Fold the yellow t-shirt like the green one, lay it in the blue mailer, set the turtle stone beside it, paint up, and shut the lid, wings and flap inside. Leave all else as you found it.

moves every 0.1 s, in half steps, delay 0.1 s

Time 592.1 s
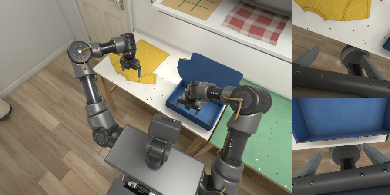C559 R561734361500600500588500453110e589626316 L475715419500600500588500453110e425636383

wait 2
L497498501
L493494501501498498500
L488488504503496497500
L481486503504494495500
L477482503504494495500
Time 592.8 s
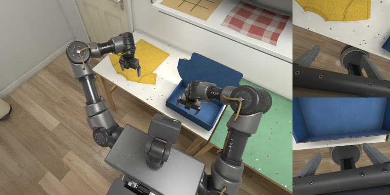C559 R561734361500600500588500453110e589626316 L473713420502600502589499455110e422636382

L472478506502492494500e470492479
L469476507503492493500e465490475
L465474505506490492500e455494473
L462472504506490490500e448498470
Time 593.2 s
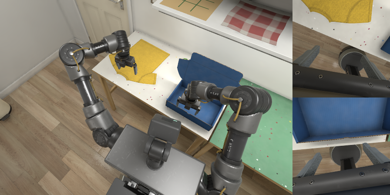C559 R562734361500600500588500453110e589626316 L467709421506600504591496460110e415634377

L457472504505490487500e445502466
L456472501506488485500e441506465
L455474499506488485500e437512463
L454474496505488483500e436518461
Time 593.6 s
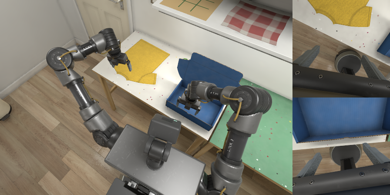C559 R561734361500600500588500453110e589626316 L458703422515598509594489467110e402636370

L454478496506488481500e434524460
L457480495505488478500e433530459
L462484493506490476500e434538462
L469490491504492476500e437546463
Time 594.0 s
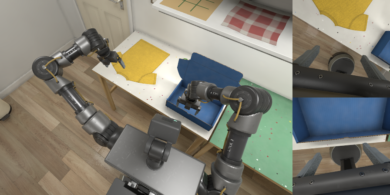C559 R561734361500600500588500453110e589626316 L448698421531594516593474475110e388642361

L476492490504494474500e440556467
L482494490503496471500e443564470
L491498490503498471500e449570477
L500500489503500471500e457576484
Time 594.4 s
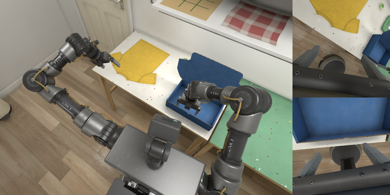C559 R561734361500600500588500453110e589626316 L444697419546587519588458477110e377655355

L513500490502502468500e464582492
L525498491502506468500e472584499
L539496490505510467500e485588511
L550492490505514467500e492586518
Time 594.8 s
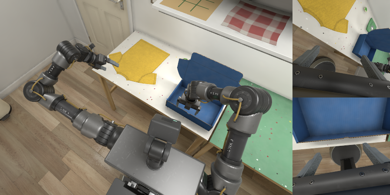C559 R561734361500600500588500453110e589626316 L449697416567571520574438472110e371673355

L561486489505516467500e505582530
L571480486506520470500e516576539
L582476484507524473500e529572549
L588476482508526475500
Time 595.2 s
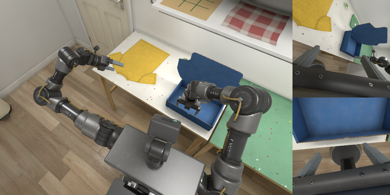C559 R561734361500600500588500453110e589626316 L461694414582556513557427462110e374689362

L598478478509530478500e551556565
L608492475510534482500e561544571
L617508473511538489500e571530573
L617526473512540496500e579514576
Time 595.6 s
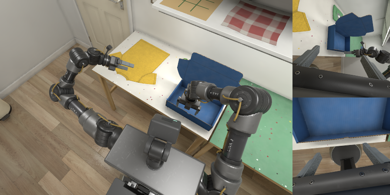C559 R561734361500600500588500453110e589626316 L485692409590543494533424445110e386698377

L613538469514540504500e584506569
L608546465515540506500e582494562
L600548462516538509500e581484555
L593550458519538512500e584474552
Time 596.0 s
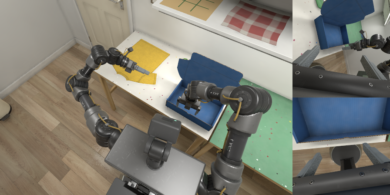C559 R561734361500600500588500453110e589626316 L505699403585547476519430431110e404697391

L585550457522538516500e586462544
L576550458524536516500e583456539
L564548460525534517500e581450529
L552548463525534519500e578444526
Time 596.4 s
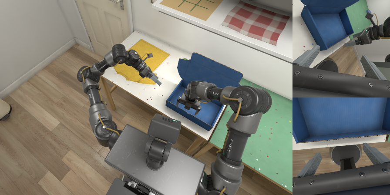C559 R562734361500600500588500453110e589626316 L524711394568563462504445416110e421689399

L541548469526532520500e575438518
L531546478526530520500e569434511
L521544485528528522500e569434507
L512542492528526522500e565436501
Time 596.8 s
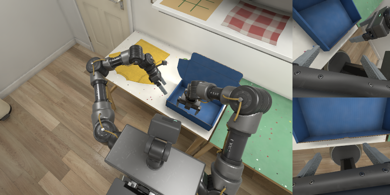C559 R561734361500600500588500453110e589626316 L531720389552576461492459409110e436676402

L504538500528524522500e561432495
L496532509526522521500e554434490
L489526515526520521500e551436487
L485522520526518521500e546442484
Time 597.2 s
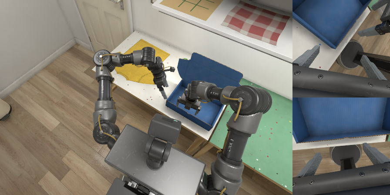C559 R561734361500600500588500453110e589626316 L531728390530591471480476405110e448663401

L483516525525516519500e540444482
L480512528523514518500e536446480
L477508529521512517500e533450479
L477504529519510517500e530456480
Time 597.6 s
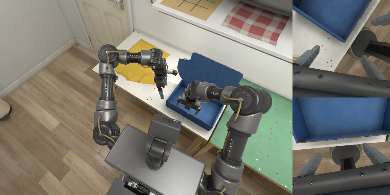C559 R561734361500600500588500453110e589626316 L526731396515598484472489405110e455652397

L480500528517508516500e526460480
L480496526516506513500e523464481
L482496523514506512500e518470484
L483496519511506509500e515476485
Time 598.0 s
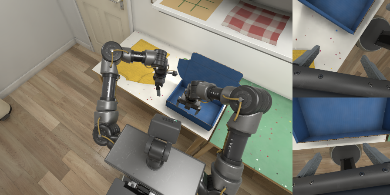C559 R562734361500600500588500453110e589626316 L523731401506600494469496405110e460644393

L486494518510504508500e512480488
L488496512506502507500e508486490
L494496508505500504500
L497500503
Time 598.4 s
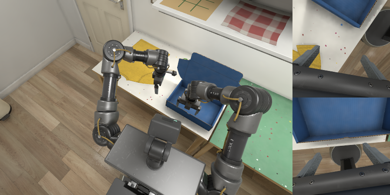C559 R561734361500600500588500453110e589626316 L520730404500600499466499406110e462641391

hold
hold
hold
hold
R501500498500504500500
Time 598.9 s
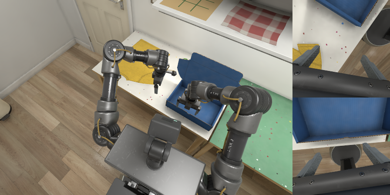C559 R561734361500600500588500453110e589626316 L520730404500600500466500406110e462641391

R501500498500508500500
R502500496500514500500
R503500497500520500500
R504502495500526500500
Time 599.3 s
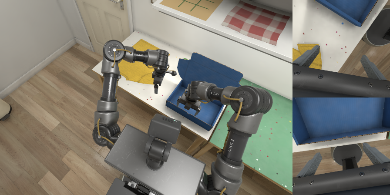C559 R562734361500600500583500445110e590626316 L520730404500600500466500406110e462641391

R504502495500532500500
R505502493499538502500
R505502493499542502500
R506502492500548500500e512502498
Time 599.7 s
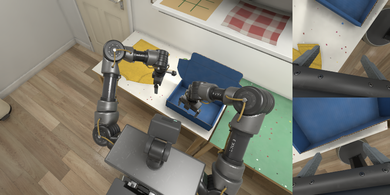C559 R563735360499600500566500425110e593627316 L520730404500600500466500406110e462641391

R506502492498554499500e510502498
R506502490498558499500e516504498
R508502490499562502500e520506498
R511502489499566502500
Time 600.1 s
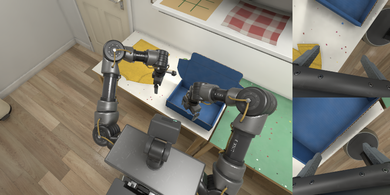C559 R565735358499600499524500403110e596628315 L520730404500600500466500406110e462641391

R511504489498568499500
R510504487498572499500
R510502487498576499500
R512502488498578499500
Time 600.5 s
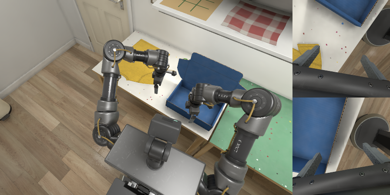C559 R566736355499600499479498402110e601630315 L520730404500600500466500406110e462641391

R514504488498580499500
R512504488500582500500
R512502486498582499500
R512502486498582499500
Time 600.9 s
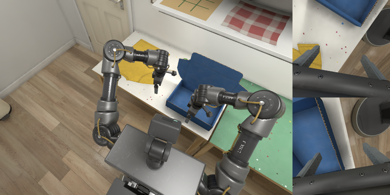C559 R569737353498600499428498430110e607633314 L520730404500600500466500406110e462641391

R514502486498582499500e521506491
R514502486499584497500
R515502489499582497500
R514502488498580499500
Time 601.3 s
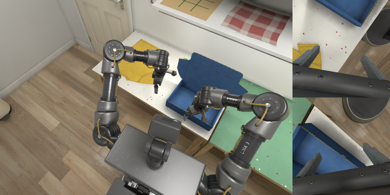C559 R572737350499600499402498483110e611634313 L520730404500600500466500406110e462641391

R514504488498578499500
R516502487499578497500
R514502488499574497500
R513502490500570500500
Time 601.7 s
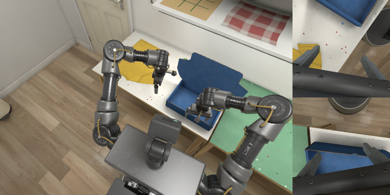C559 R575738348499600499410499543110e616637311 L520730404500600500466500406110e462641391

R513502490500566500500
R513502490501562498500
R513502490499560497500
R510500491499554497500
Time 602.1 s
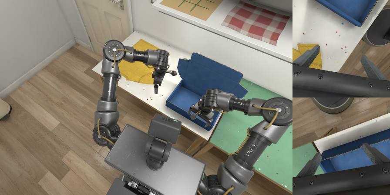C559 R578738346499600499437500578110e620639310 L520730404500600500466500406110e462641391

R510500491500550500500e519514495
R509502493500544500500
R509502493500540500500
R509500495501534498500
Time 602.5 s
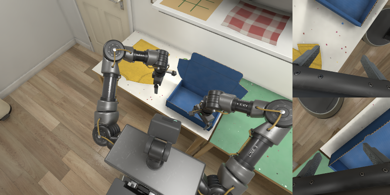C559 R580739344499600500461500592110e623641309 L520730404500600500466500406110e462641391

R506500496501528498500
R503500497500520500500
R503500497500514500500
R503500497500510500500
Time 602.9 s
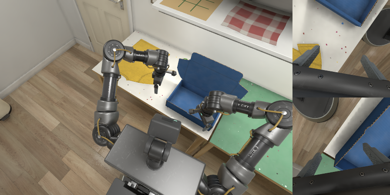C559 R581739344500600500478500598110e624641308 L520730404500600500466500406110e462641391

hold
R498500499
hold
hold
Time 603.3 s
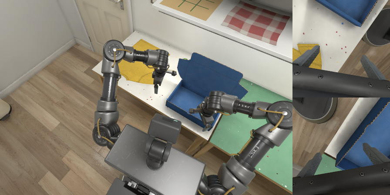C559 R581739344500600500479500598110e624642308 L520730404500600500466500406110e462641391

hold
B500500501
B500500504
B501500511
B501500519
B501500526
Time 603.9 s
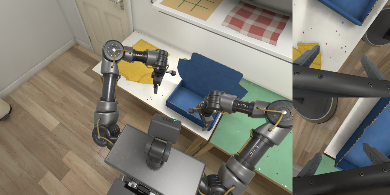C559 R579739345500600500477500597110e623642312 L517730405500600500468500405110e458641390

L497500501 B502500531
R497500501 B502500538
R499500502 L497500501 B502500544
B503500550
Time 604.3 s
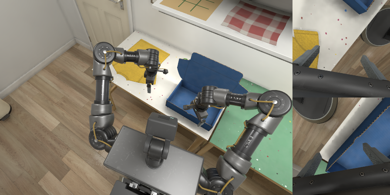C559 R571739354500600500467500594110e617642326 L503730406500600500478500402110e444641385

B504500555
B503500560
B503500565
R498498499 L499498497 B504500569
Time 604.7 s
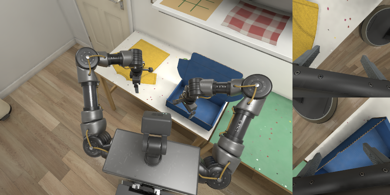C559 R555739366500600500451500587110e605642347 L478730406500600500495500400110e424641374

B504500574
B504500577
R498500499 L498500499 B505500579
B505500582
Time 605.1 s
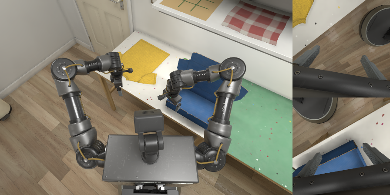C559 R528738378500600500431500572110e583642370 L444730397500600500521500402110e401641355

B505500583
B505500585
L498500499 B505500585
B504500585
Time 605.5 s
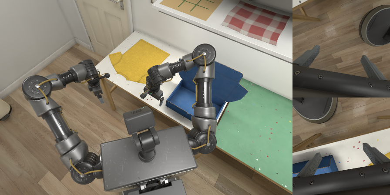C559 R503739382500600500417500555110e555642389 L417730383500600500542500409110e382641329

B504500585
B505500584
B505500581
B505500579
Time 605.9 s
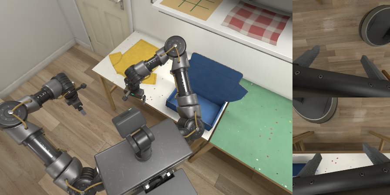C559 R470739380500600500404500530110e522642400 L387730356500600500566500425110e371641299

B504500576
B504500573
B504500569
L502498501 B504500564
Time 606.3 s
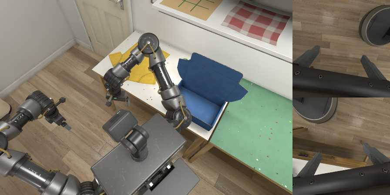C559 R449738373500600500401500510110e493642403 L372730333500600500579500439110e367641270

B504500559
B503500553
R502500501 B503500548
B503500543
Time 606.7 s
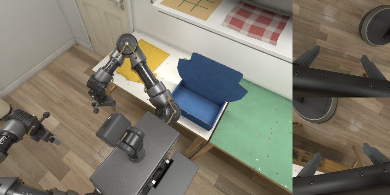C559 R431739363500600500400500493110e470642401 L363730311500600500588500453110e368641249

B502500536
L501500503 B501500530
B501500523
B501500516
